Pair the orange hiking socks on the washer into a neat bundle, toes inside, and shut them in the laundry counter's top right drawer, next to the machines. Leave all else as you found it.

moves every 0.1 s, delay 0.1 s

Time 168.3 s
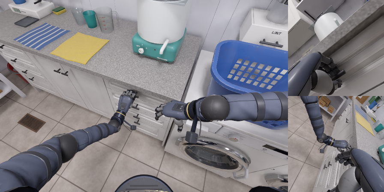C554 R524631313500600500417500556085t515497625i521596626m504597626r487597622l472598606e621560288 L485673378537544582482590460016t515467624i521434625m503437625r487435621l473437609e431618285 E500554

Li500493500m501494500l500491500
Lt500503500i500501500
L500500500i500505501
hold
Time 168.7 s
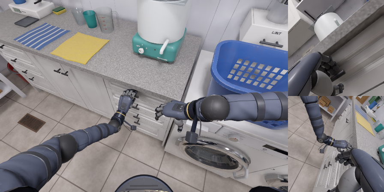C554 R524631313500600500417500556085t515497625i521596626m504597626r487597622l472598606e621560288 L486673378537544582482590460031t515475624i521428625m504431625r487431622l473428609e431618285 E500554

hold
hold
L498498495
L496495490
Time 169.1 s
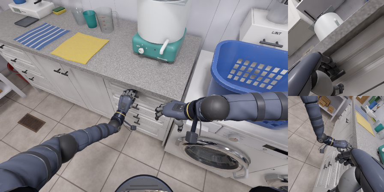C554 R524631313500600500417500556085t515497625i521596626m504597626r487597622l472598606e621560288 L486673378537544582482590460030t515476624i521431626m504431625r487431622l473428609e431618285 E500554

L491491482
L488487474
L485485466
L483484461
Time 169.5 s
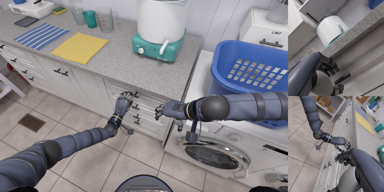C554 R524631313500600500417500556085t515497625i521596626m504597626r487597622l472598606e621560288 L481668367536544582482590460030t515476624i521431626m504431625r487431622l473428609e414618277 E500554

L481483459
L482484459
L486488468
L491492479
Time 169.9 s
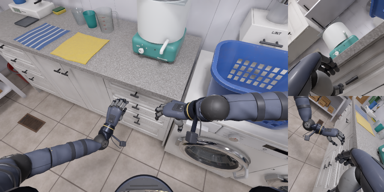C554 R524631313500600500417500556085t515497625i521596626m504597626r487597622l472598606e621560288 L474662352536544582482590459030t515476624i521431626m504431625r487431622l473428609e401616268 E500554

L496496490
hold
hold
hold
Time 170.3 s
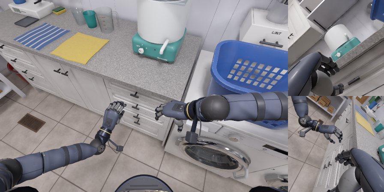C554 R524631313500600500417500556085t515497625i521596626m504597626r487597622l472598606e621560288 L472661348536544582482590460030t515476624i521431626m504431625r487431622l473428609e396614264 E500554

hold
hold
hold
hold
